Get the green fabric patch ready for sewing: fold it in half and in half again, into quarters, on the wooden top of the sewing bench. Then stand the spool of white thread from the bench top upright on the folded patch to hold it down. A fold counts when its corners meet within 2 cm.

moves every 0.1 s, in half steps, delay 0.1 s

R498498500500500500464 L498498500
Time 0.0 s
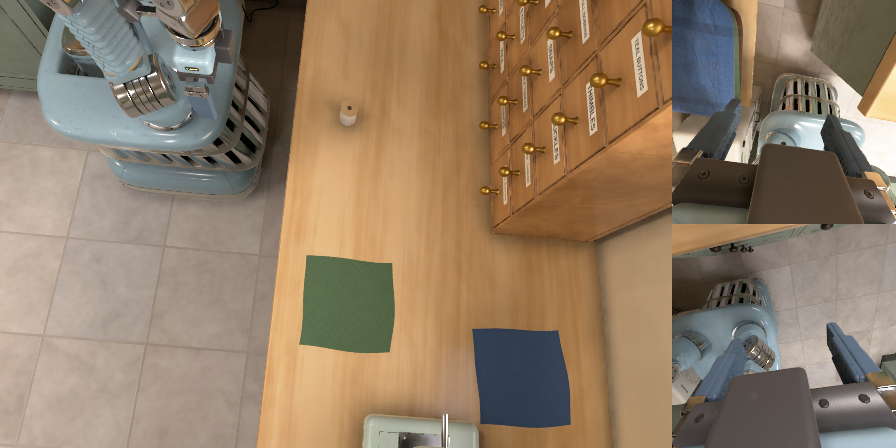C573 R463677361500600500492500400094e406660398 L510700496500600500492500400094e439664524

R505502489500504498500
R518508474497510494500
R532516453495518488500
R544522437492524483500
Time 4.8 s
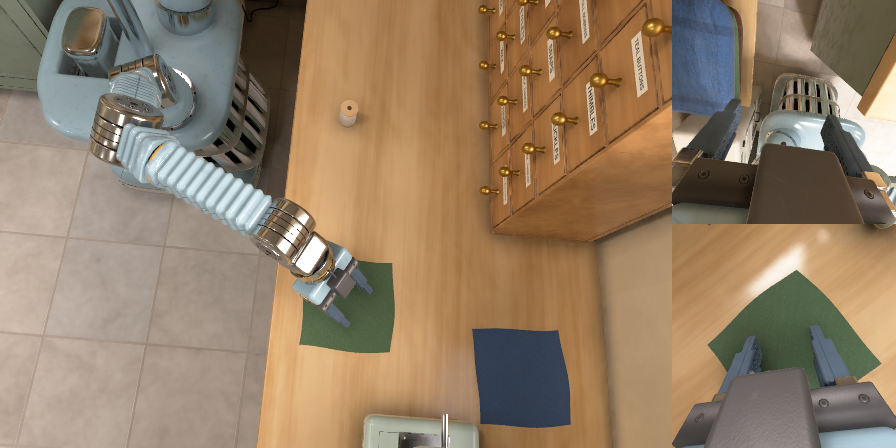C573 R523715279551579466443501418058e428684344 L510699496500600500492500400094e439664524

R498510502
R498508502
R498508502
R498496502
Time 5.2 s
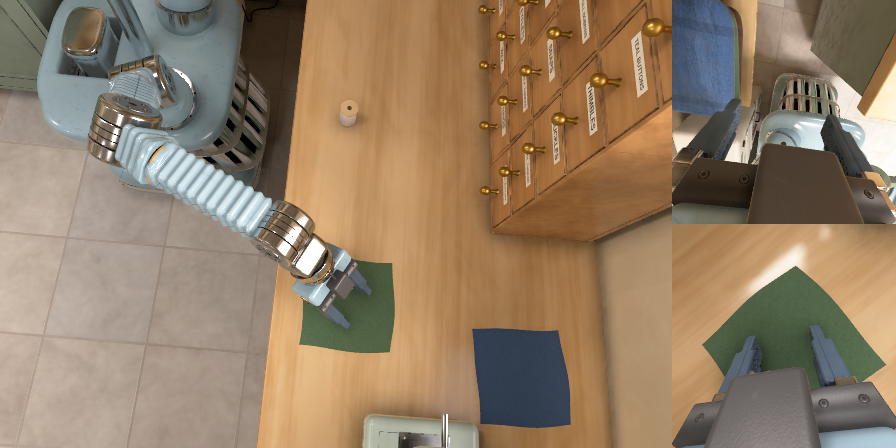C573 R523717279551579465443501417058e428684344 L510699496500600500492500400094e439664524

hold
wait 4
R498498502
R496502502
R488502503
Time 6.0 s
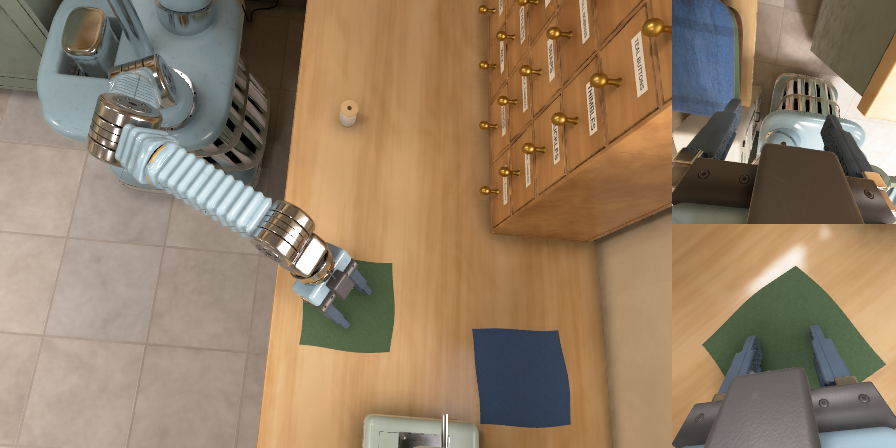C573 R522717279551579466443501418058e428684344 L510699496500600500492500400094e439664524

R478502502
R464502503
R454502504
R446502505
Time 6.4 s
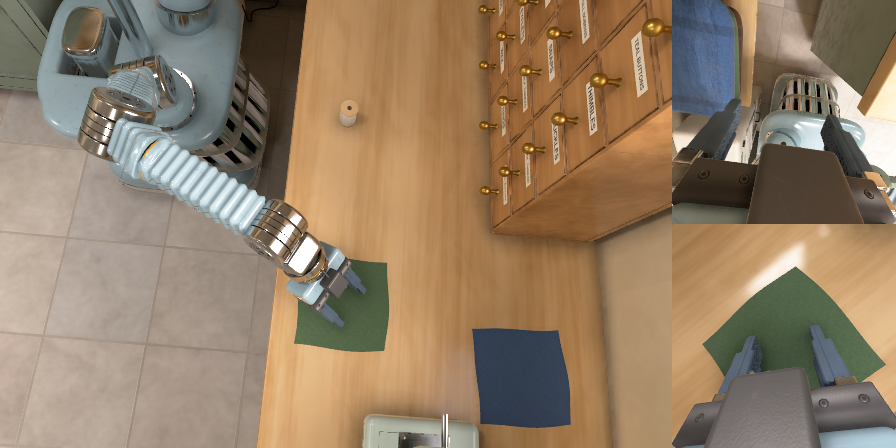C573 R519717279551578465444500417058e424682346 L510699496499600500492500400094e439664524

R444502503
R446502503
R450502503
R460502504
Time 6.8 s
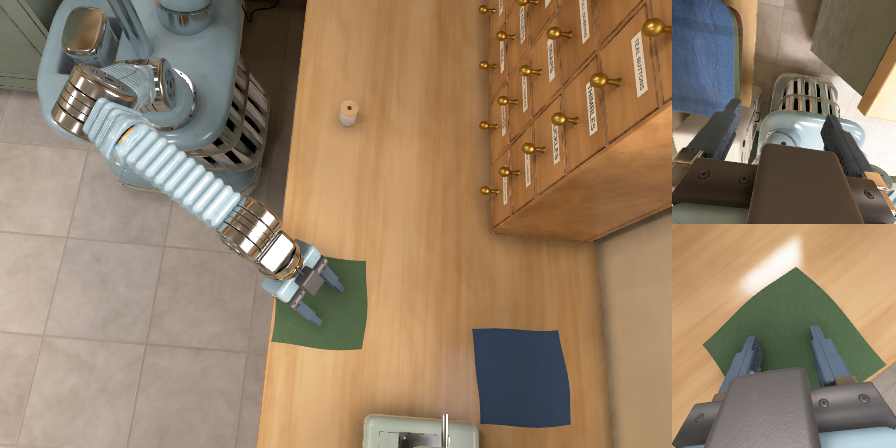C573 R508717280552578465444500417058e417675353 L510699496499600500492500400094e439664524

R468502503
R480502502
R488502501
R494496501
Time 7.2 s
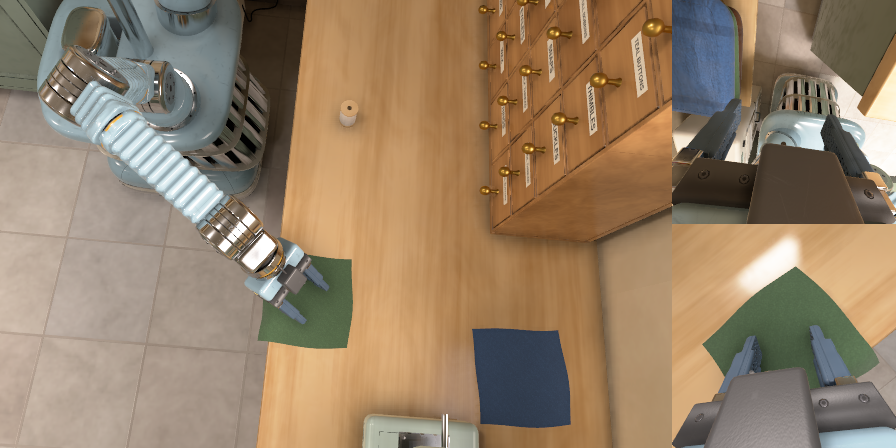C573 R504717281551578465444500417058e415673356 L510699496499600500492500400094e439664524

R494488503502502500491
R484476506503506494490
R475466510505514485494
R461462514508520477500
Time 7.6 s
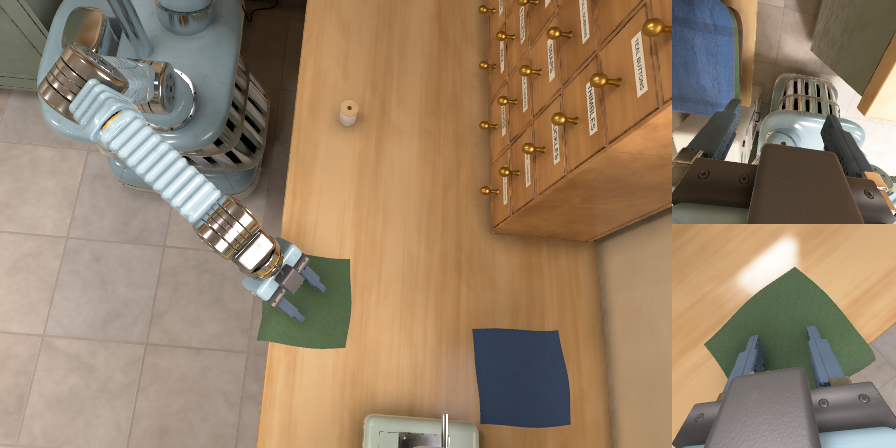C573 R503716281552578465442502418048e415672358 L510699496499600500492500400094e439664524

R457462516509524473500
R455466514509526473500
R457474514509526473500
R457482514509526471500e513480571
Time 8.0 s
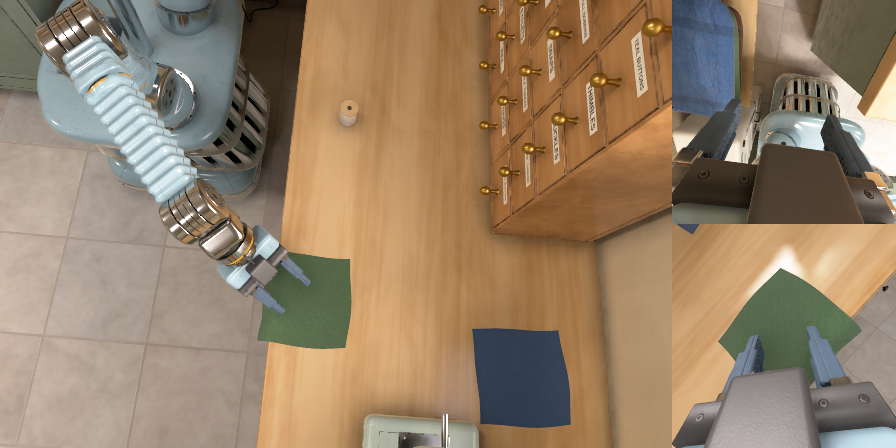C573 R494709284559570460431519430052e416664376 L510699496499600500492500400094e439664524

R457488514511526469500e508484564
R457492514511526469500
R457494514511526471500
R457494514511526471500
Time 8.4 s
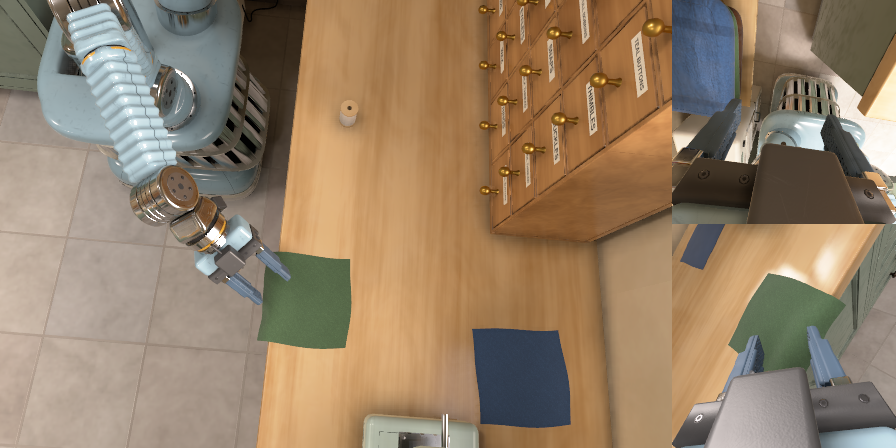C573 R486707286565560454426538445052e417661388 L510699496499600500492500400094e439664524

R457494512509526471500
R459496512509528471500
R465498511511528471500
R477504510511526471500
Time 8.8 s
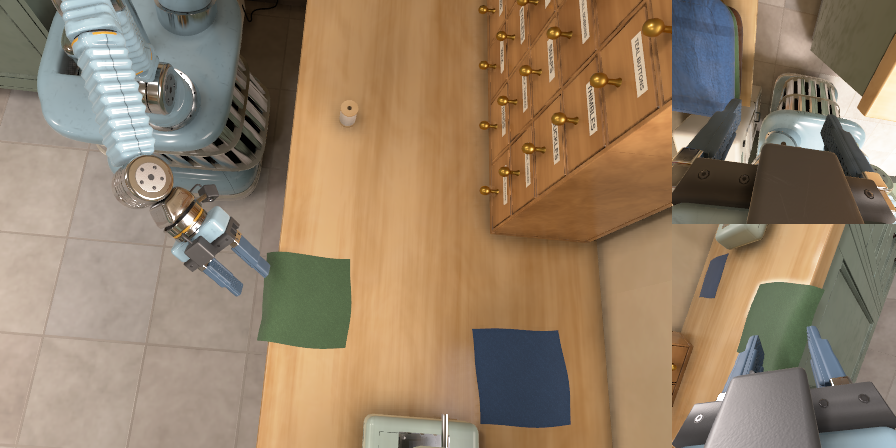C573 R479707288567552446426554460052e415660394 L510699496499600500492500400094e439664524

R487512509509526471500
R497518510509526471500e485500513
R501520510509526471500
R503522510511526471500
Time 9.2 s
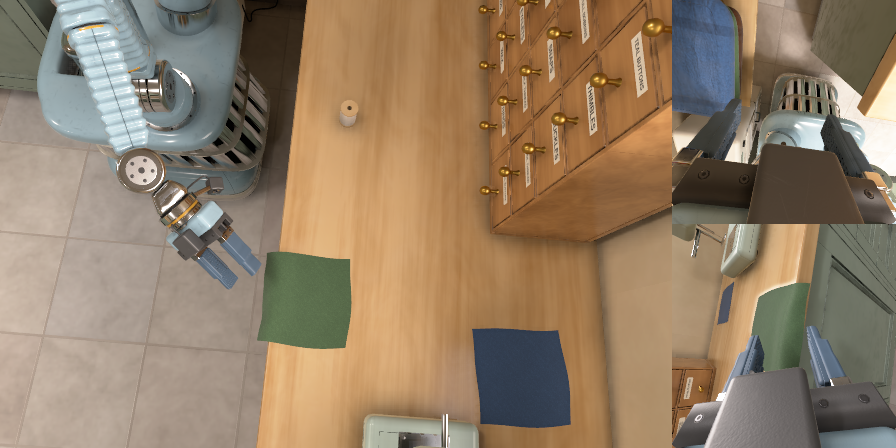C573 R476709290566542437433570477052e411660399 L510699496499600500492500400094e439664524

R503524508511526471500
R503522508511526473500
R503520508509524473500
R503518508508522475500
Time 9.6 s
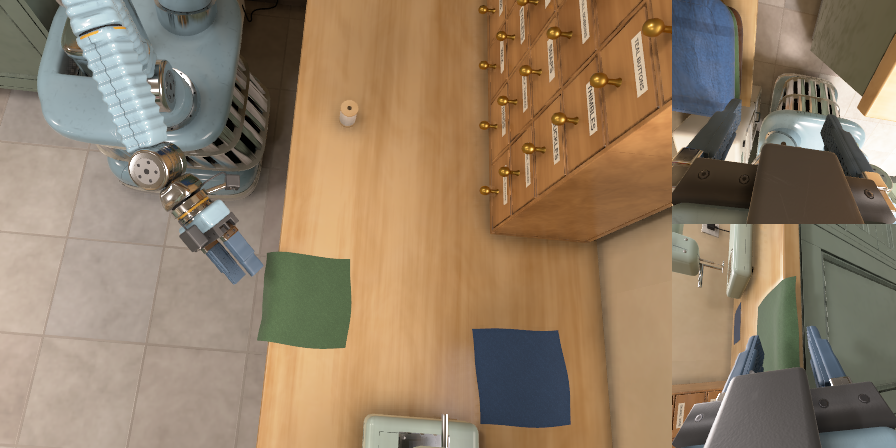C573 R477715292561534428446584495052e415660401 L510699496500600500492500400094e439664524

R500514504506518481500
R498506502503510490500
R498500500502504496500
hold
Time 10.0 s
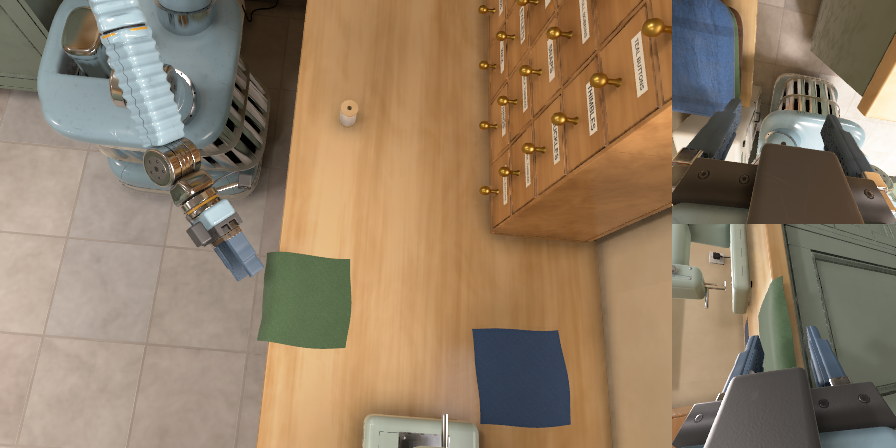C573 R477718293557530423456590503052e420660403 L510699496500600500492500400094e439664524

R498496500
hold
R503498494500500496500
R516500478499502490500
R525504463499502486500
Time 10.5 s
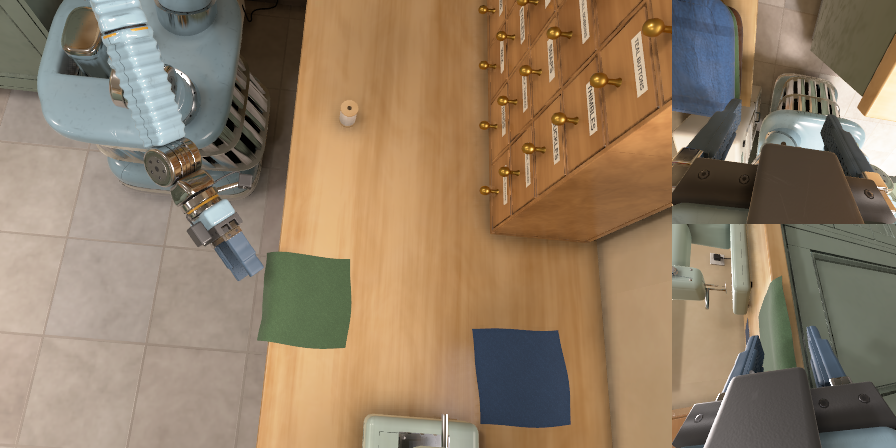C573 R478718292557529423457590503052e421660401 L510699496500600500492500400094e439664524

R530506457498504484500
R528504459498504484500
R527502463499504486500
R518492474497502490500
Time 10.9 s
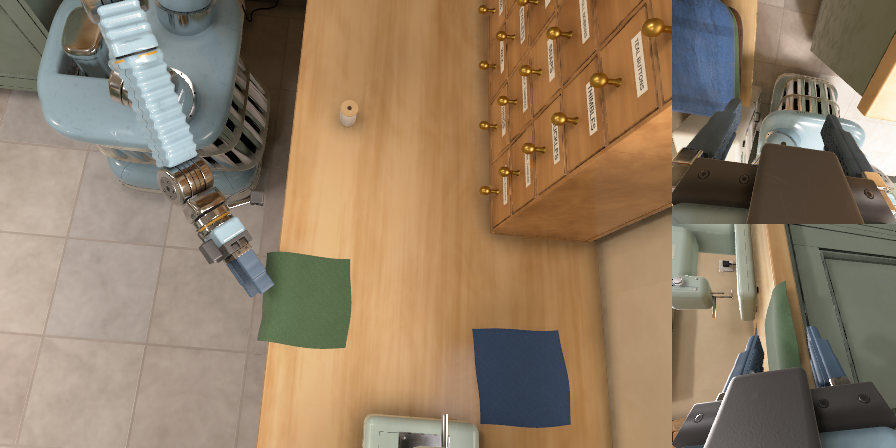C573 R483719285557524422465594503052e424661393 L510699496500600500492500400094e439664524

R509476487
R500468498
R496470502
R490482501500500500488
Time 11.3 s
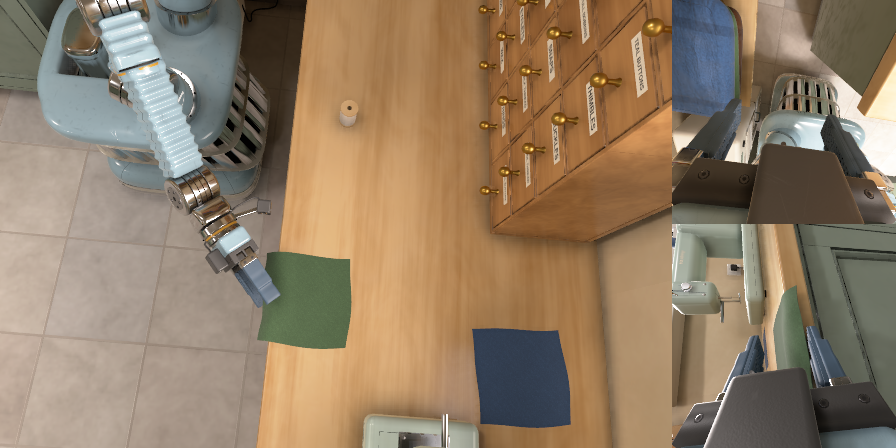C573 R486716281558520421470595502052e424662390 L510699496500600500492500400094e439664524

R490492501
R490500503500500500473
R490506503
R492504501
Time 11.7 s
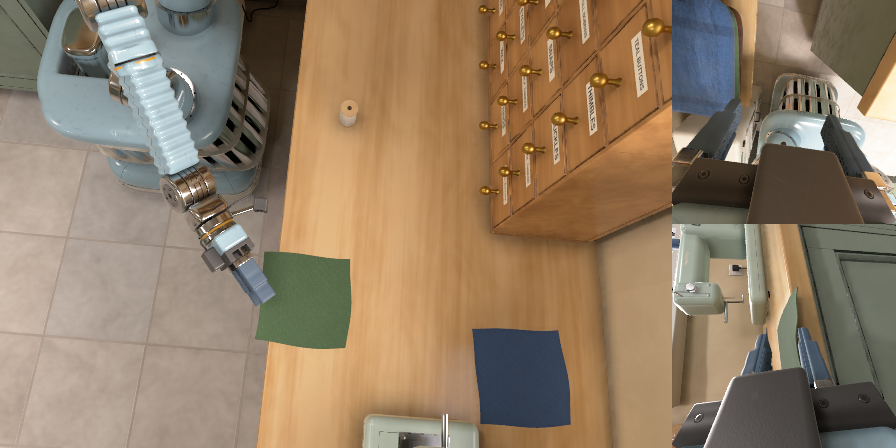C573 R484715281558521421469595502026e423661391 L510699496500600500492500400094e439664524

hold
R498498500
R498498502500500500482
hold
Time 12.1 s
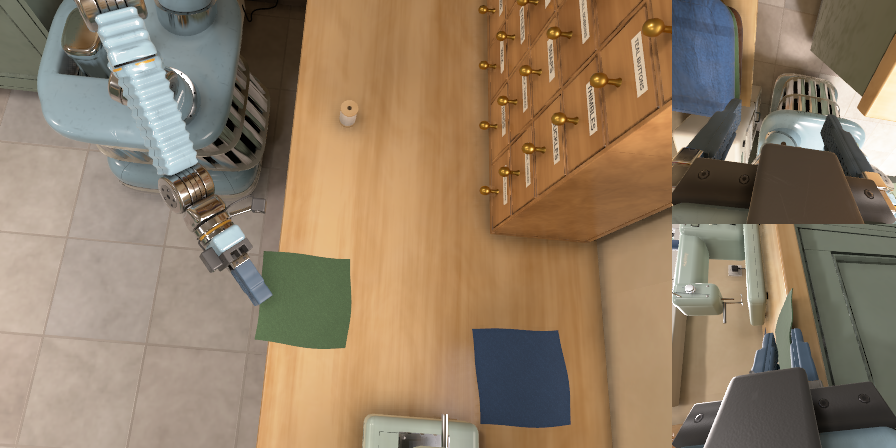C573 R483716281558520421469595502018e423661391 L510699496500600500492500400094e439664524

hold
hold
hold
R500494500501500510500
R504490500502500522500
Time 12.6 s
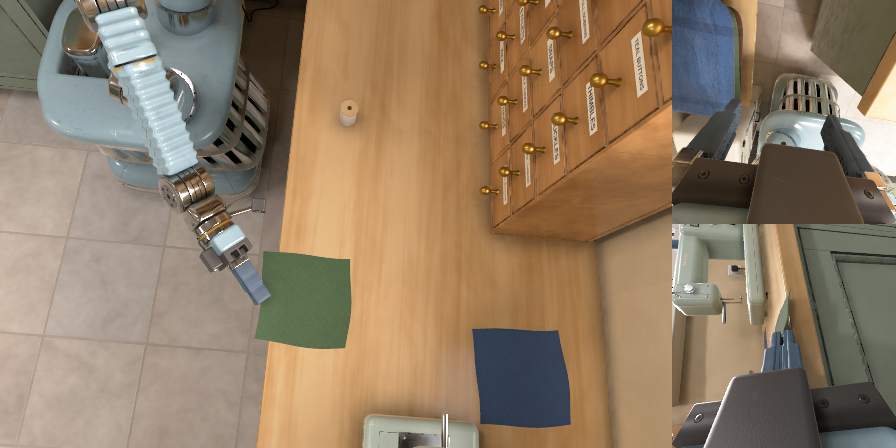C573 R483716281557522421467595503002e423661391 L510699496500600500492500400094e439664524

R506486499503500532500
R506486501504500538500
R506484501502500542500
R504484502502500542500
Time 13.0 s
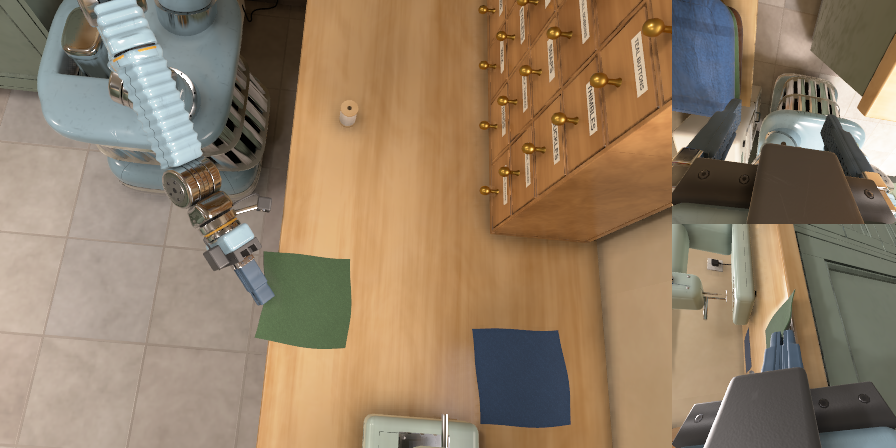C573 R485714281551535422449586504002e423661393 L510699496500600500492500400094e439664524

R504484502504500542500
R504484500504500542500
R504484500502500542500
R504484500502500542500
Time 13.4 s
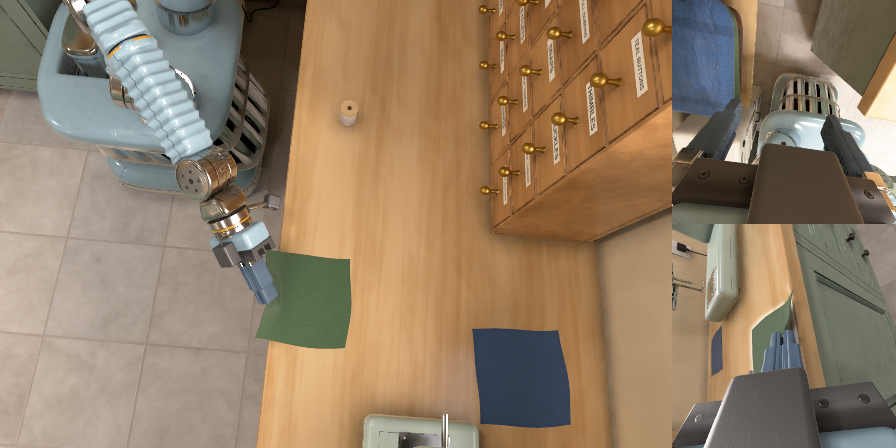C573 R486712281540549423427568506002e419661390 L510699496499600500492500400094e439664524

R504484502502500542500
R504486500504500542500
R506490501504500542500
R506492499504500542500
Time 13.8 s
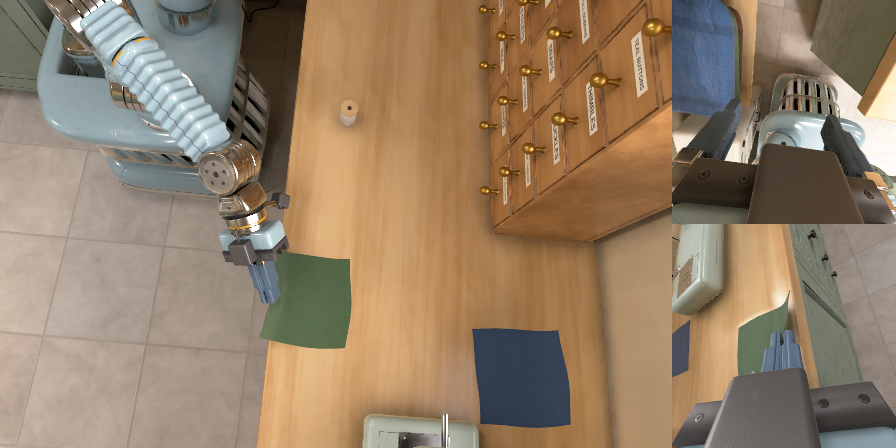C573 R487709281524560424411544507002e418662384 L510699496500600500492500400094e439664524

R506492499502500544500
R504490500502502542500
R504490500502502542500
R504490500502502542500
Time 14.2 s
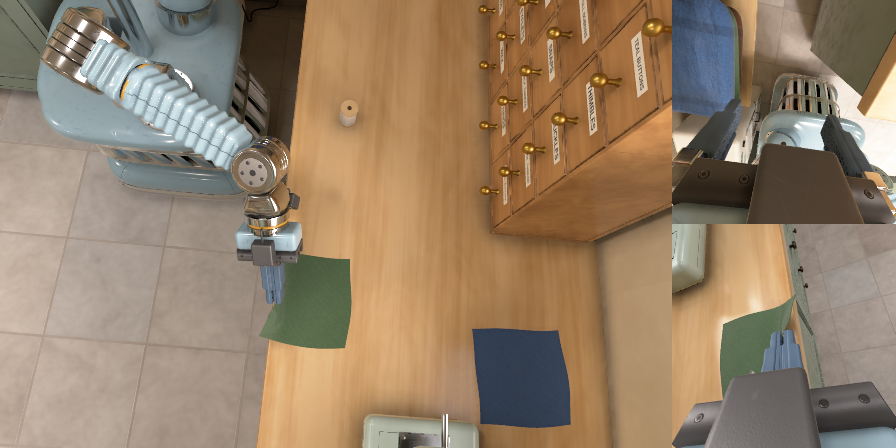C573 R489708281506566425402517508002e417667368 L510699496500600500492500400094e439664524

R504492500502500542500
R506492501502500542500
R506490503502500544500
R514490501502500542500
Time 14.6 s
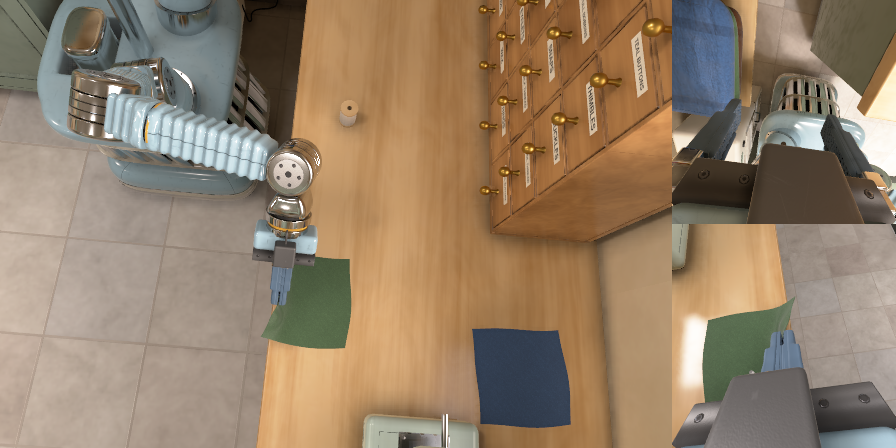C573 R490707280487567427401489508002e422677351 L510699496500600500492500400094e439664524

R548492497501500530500
R584500496500500516500
R600516496498500502500
R592526497497500494500
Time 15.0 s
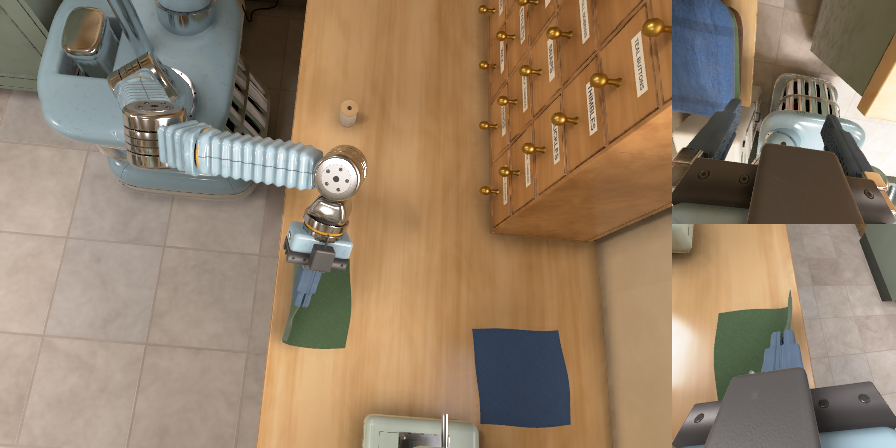C573 R504708279475565428404472507002e445691345 L510700496500600500492500400094e439664524

R572526497497500492500
R554522497497500492500
R530512499
hold
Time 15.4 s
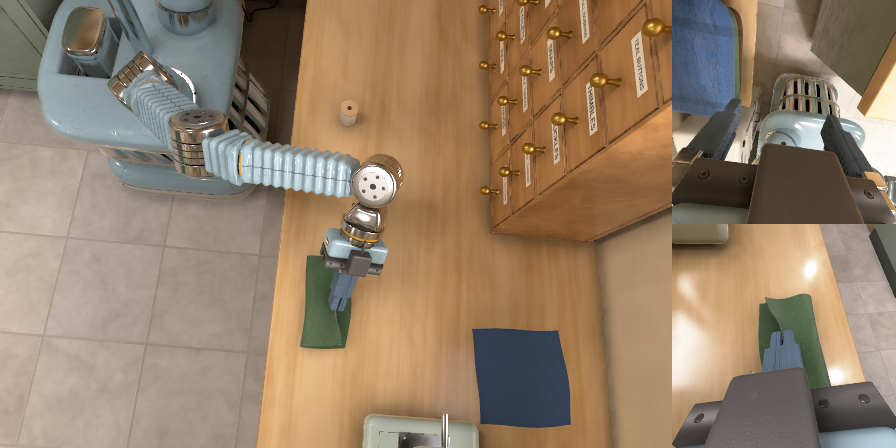C573 R515713279477565428403476508002e455697346 L510699496500600500492500400094e439664524

hold
hold
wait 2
R498496500500500500514
hold
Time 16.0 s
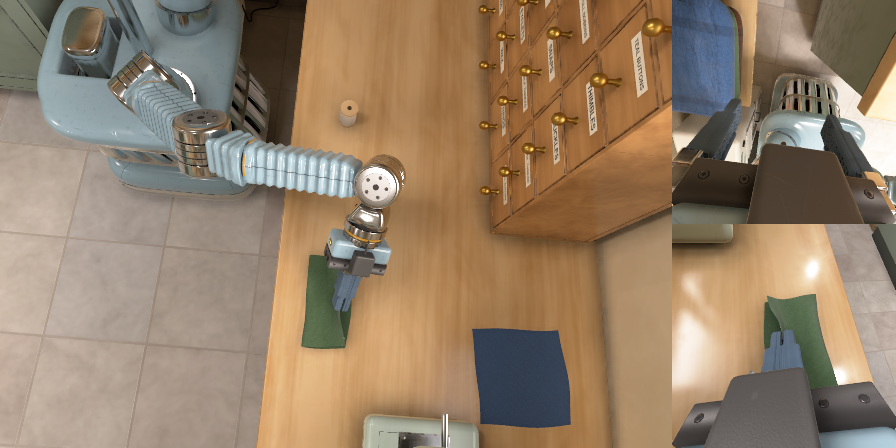C573 R516713279478565427403476508002e456698347 L510699496500600500492500400094e439664524

R498496502
hold
R498494502500498500510
R500492504
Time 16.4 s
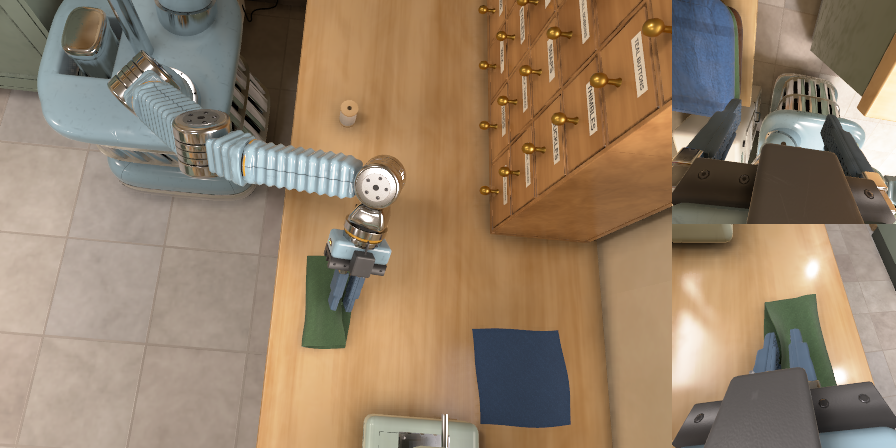C573 R516713279478565427403476508016e456698347 L510699496500600500492500400094e439664524

R505490508502498498500
R509486513504496496500
R512482517506492495516
R507480513506488495500
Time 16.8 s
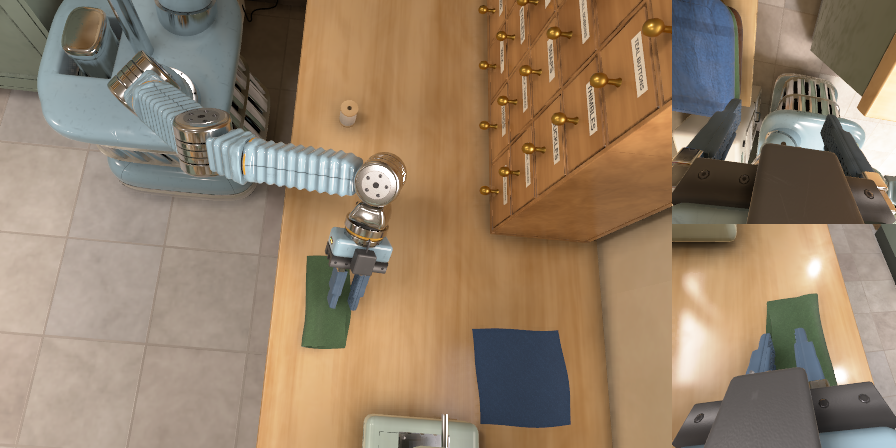C573 R517712280480566428403477506026e457698347 L510699496500600500492500400094e439664524

R501486506506482495500
R492492497508476497500
R487492495510468497500
R487490495510464495500e431480475
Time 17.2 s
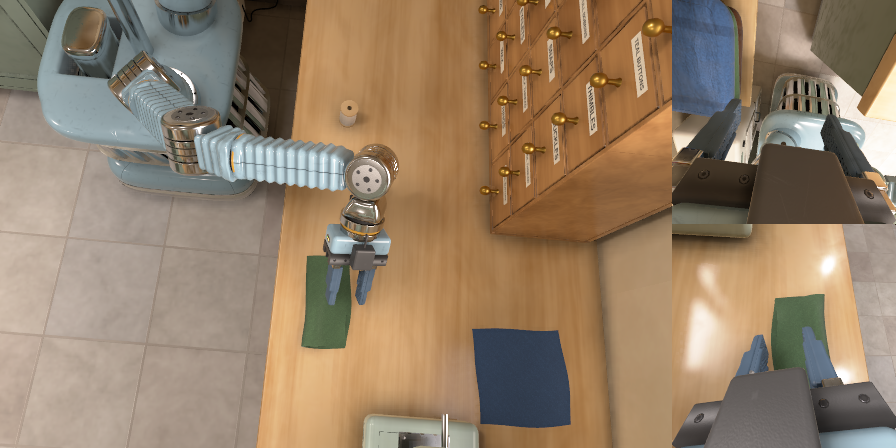C573 R517710281490570429402480494042e451694346 L510699496499600500492500400094e439664524

R485490495510462495500
R485492495510460495500
R487490495510460495500
R488490497510460495500
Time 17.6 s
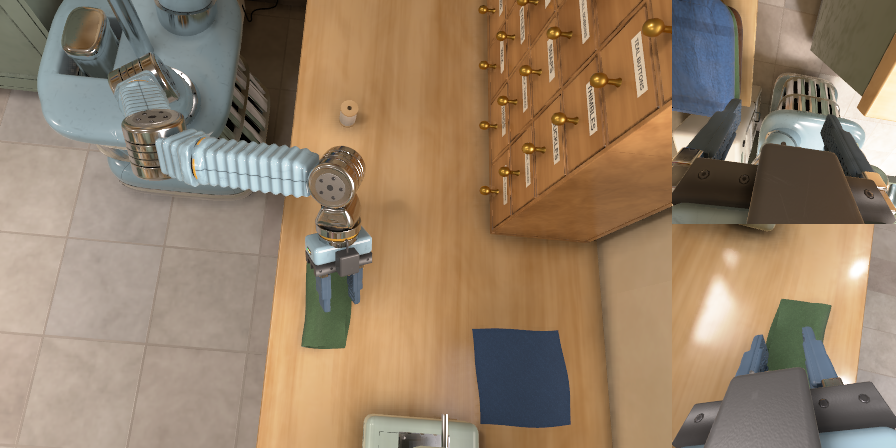C573 R515709279509574434407483468042e437690342 L510699496499600500492500400094e439664524

R486490497512460497500
R486492499512460497500
R488494499512460495500
R492500501510462495500
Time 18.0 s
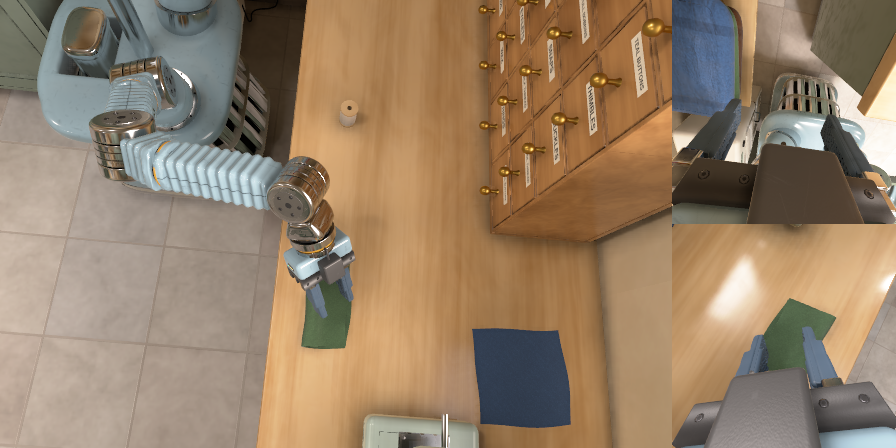C573 R513708279528578445419489443042e426688340 L510699496499600500492500400094e439664524

R496506504510462495500
R501510506510462497500
R501512506508466497500
R503510506506472497500
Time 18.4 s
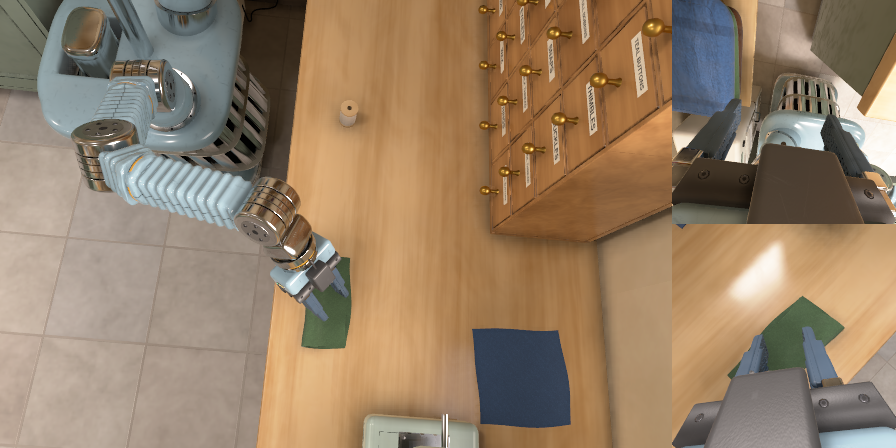C573 R512709279543580459436496423042e420691336 L510699496499600500492500400094e439664524

R501508506506478495500
R501502506504486498500
hold
R498496502500498500500
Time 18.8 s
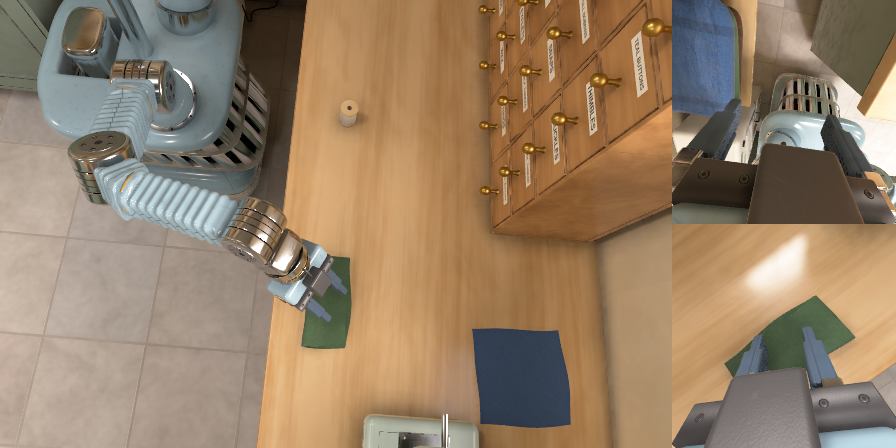C573 R513711280551581470449500414042e418695333 L510699496499600500492500400094e439664524

hold
hold
R500506504
R501516506500502500500
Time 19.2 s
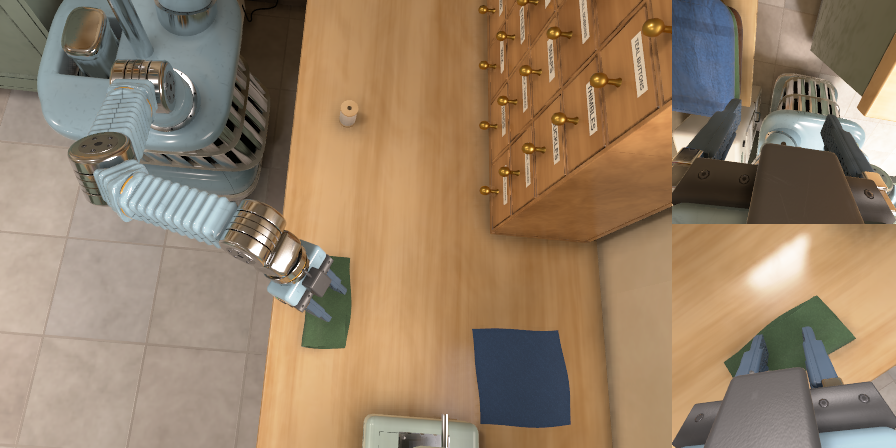C573 R513711280551581470450500413042e418695333 L510699496500600500492500400094e439664524

R500520504
R498518502
R498512502
R498508502
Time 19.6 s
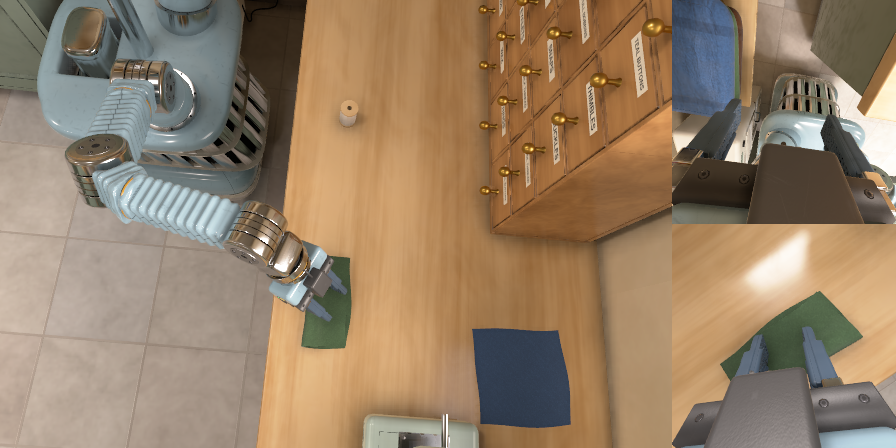C573 R513715280550581470449500414042e417696332 L510699496500600500492500400094e439664524

hold
R498500500500502500500
R496498500500510500500
R494498499500520500500
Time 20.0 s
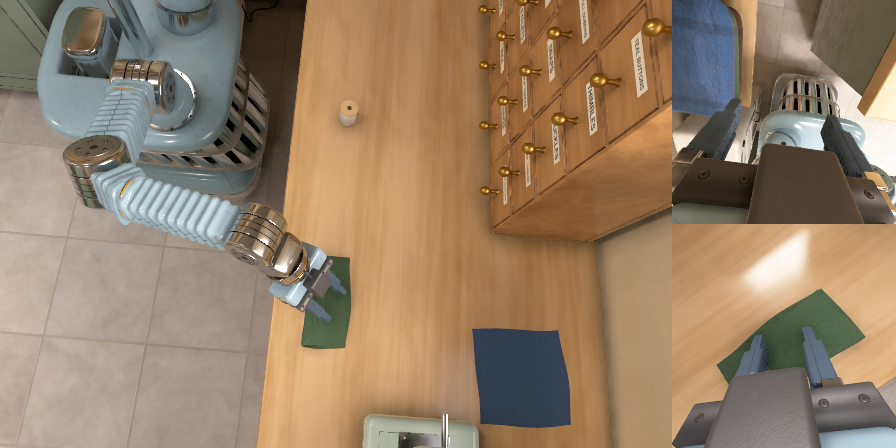C573 R513717280551581470449500414042e416696332 L510699496500600500492500400094e439664524

R490498499500530500500
R488498497500538500500
R488498497500542500500
R486498497500542500500
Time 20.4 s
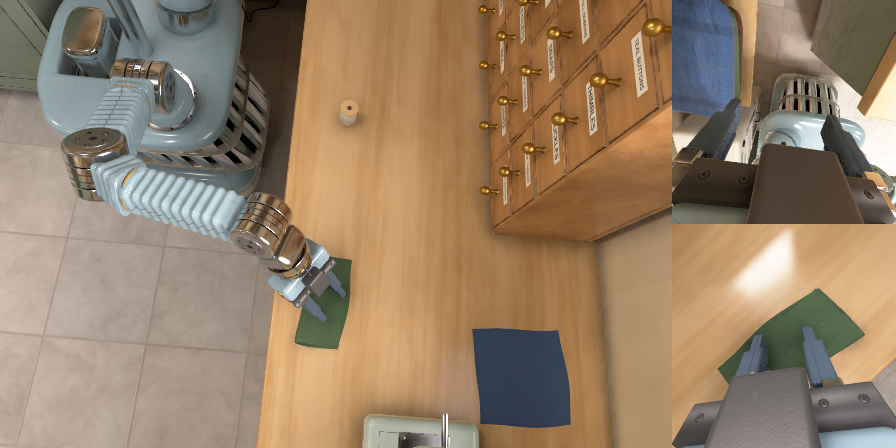C573 R512717280545581462434501425042e416693334 L510699496500600500492500400094e439664524

R486498497500544500500
R486498497500544502500
R486498499500544502500
R484498500500544502500
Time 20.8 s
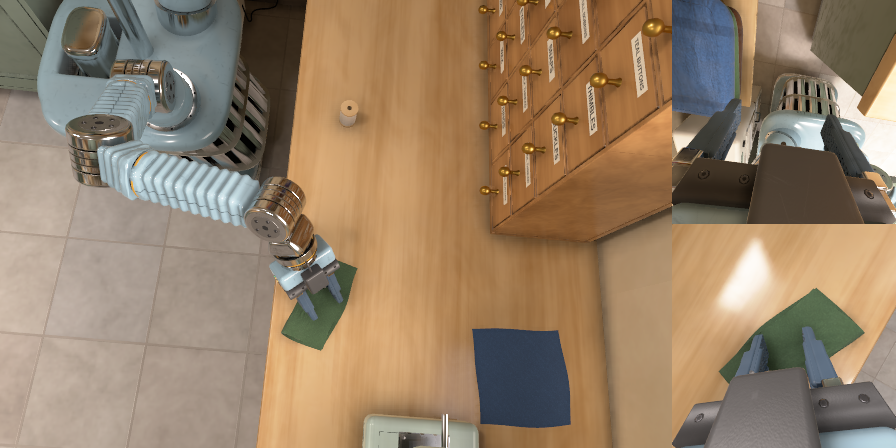C573 R509717279532581451416501446042e419689338 L510699496500600500492500400094e439664524

R484496500498544500500
R484498500498544500500
R484498500500544500500
R484498502500544502500
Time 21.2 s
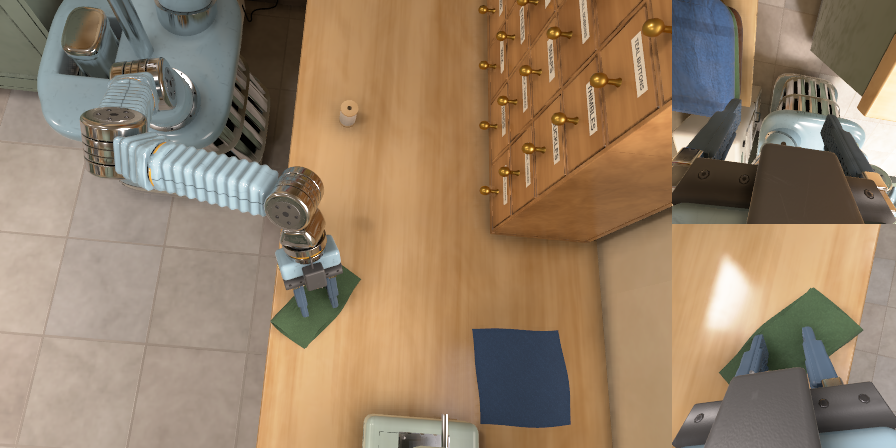C573 R507717279516581443404501473042e425687341 L510699496500600500492500400094e439664524

R484498502500544502500
R484498502500544502500
R484498502500544500500
R484498504500544500500
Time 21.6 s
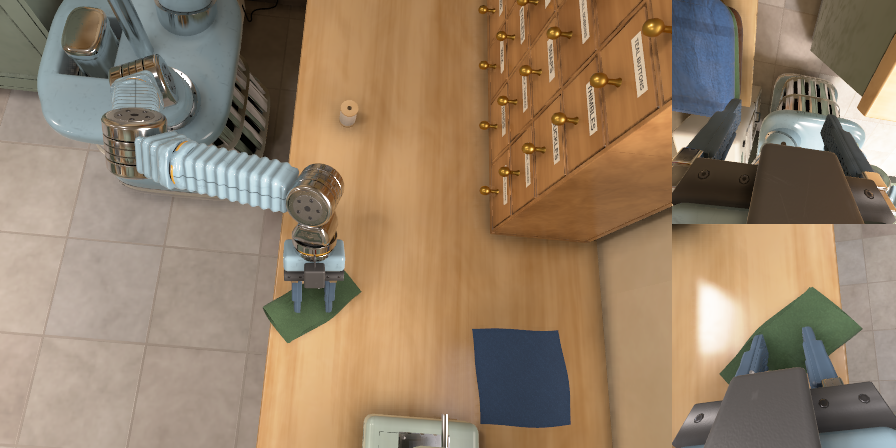C573 R504717279499581442400500502042e432689341 L510699496500600500492500400094e439664524

R484498504500542500500
R484498504500542502500
R484498504500542502500
R486498505500540500500
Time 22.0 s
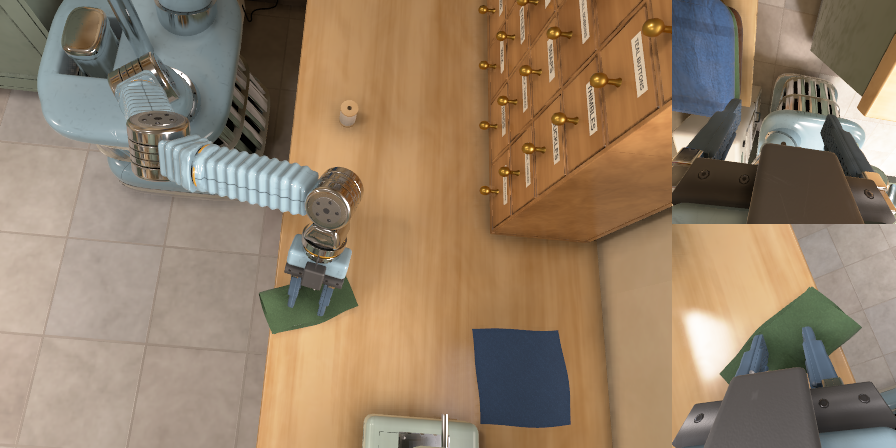C573 R501717279482581445405500531042e441692342 L510699496500600500492500400094e439664524

R488498505500534500500
R490496505498526502500
R494490505500514502500
R494482503498504498510
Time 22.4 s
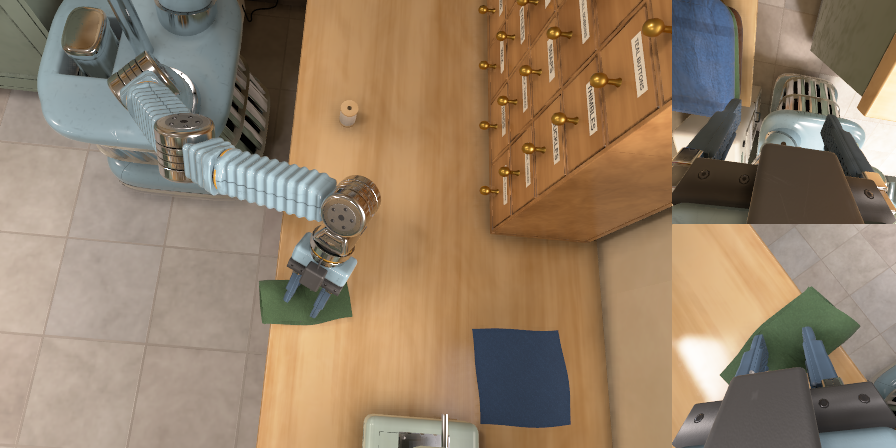C573 R499717280470581450415500552042e450696344 L510699496500600500492500400094e439664524

R489472507495498490500
R479462512490494481500
R468458519487490471500e387424511
R460458522485488465500e367410533
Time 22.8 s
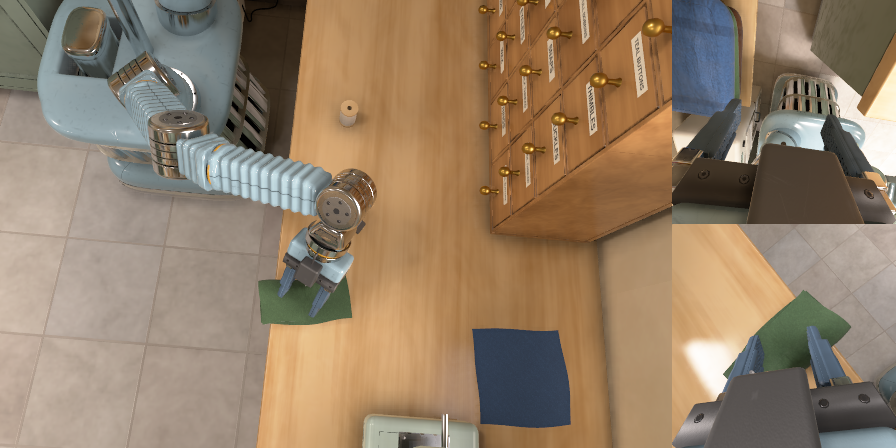C573 R498713281474581448415506553052e445692344 L510699496499600500492500400094e439664524

R452468525482488464500
R448480523482488464500
R446494523485486465500
R448498523485488467500e479412699
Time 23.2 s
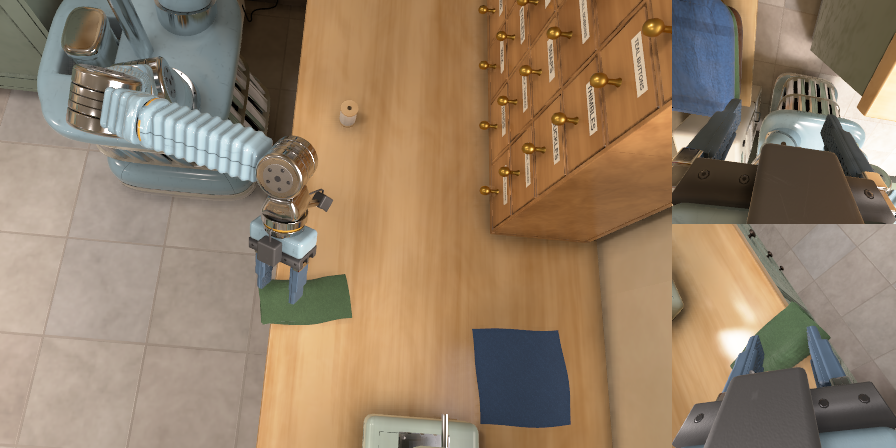C573 R488707285500577436416535542052e417668366 L510699496499600500492500400094e439664524

R447496517485490465500e495446675
R447490515482488462500e472472629
R455496512482488462500e458486586
R473508513482488462500e451494553
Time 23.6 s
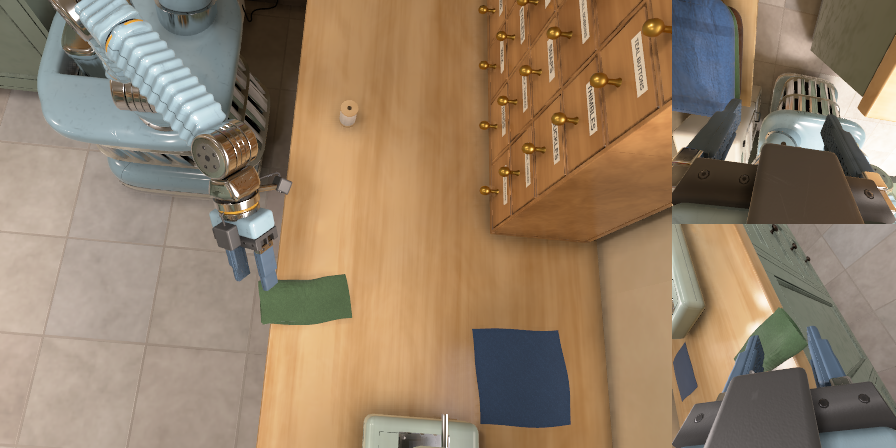C573 R479707288519568429423555532052e416661390 L510700496499600500492500400094e439664524

R487520509482488462500e461498532
R499528510482488464500e484498526
R505530512482488464500
R507530513483488466500
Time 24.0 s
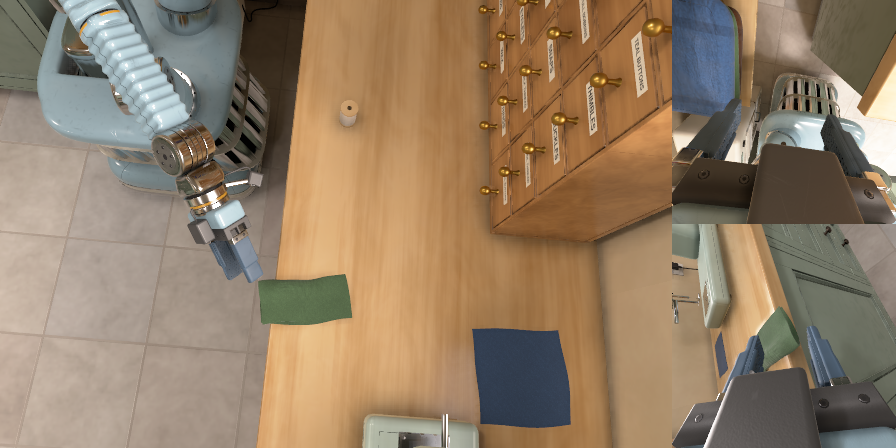C573 R476711291541551424438576518052e408660399 L510699496499600500492500400094e439664524

R505526512485490469500e556502521
R505520510488490475500e545502508
R503510506492494485500
R500502502
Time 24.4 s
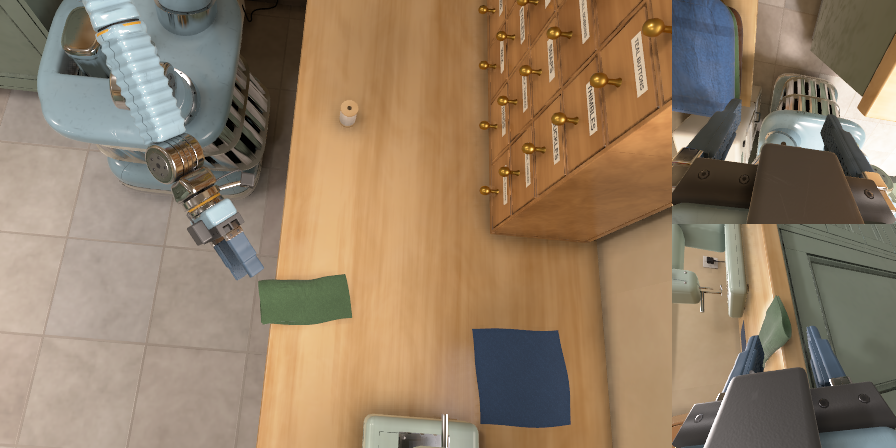C573 R477717293555533423454589506052e417660403 L510700496500600500492500400094e439664524

hold
hold
hold
R508498483502492496500
R521500468505484489500
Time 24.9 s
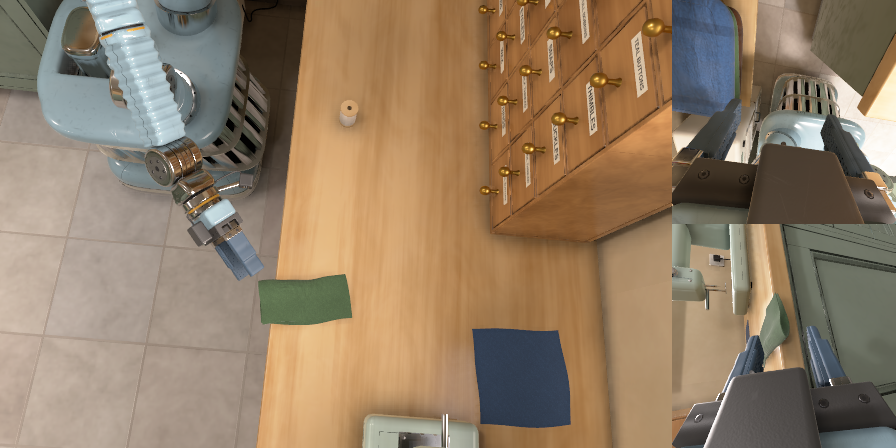C573 R477718293556531423456590504052e419660403 L510699496500600500492500400094e439664524

R528504455507478485500
R530506453508478483500
R526504455507480485500
R523500464505482487500
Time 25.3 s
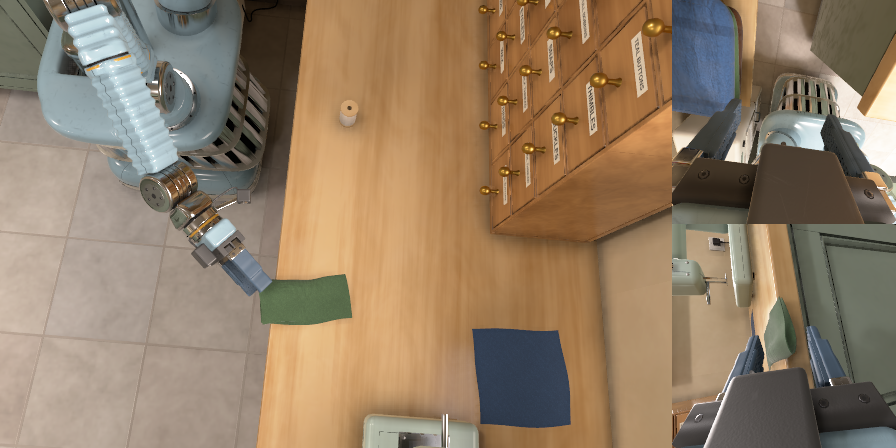C573 R482719285568528432464593503052e413661387 L510699496499600500492500400094e439664524

R512482479503488492500
R503468492
R498466502
R494478503500502500488
